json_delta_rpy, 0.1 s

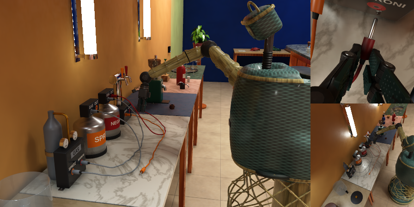R 745 -610 73, 13 19 -97, -8 -98 -20, 16. Base. Camera 400 1463 722, 11 -95 -28, -99 -12 0

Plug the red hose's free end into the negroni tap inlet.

{"arm": {"position": {"x": 4.1, "y": 0.9, "z": -0.2}, "grip": 0.00}}
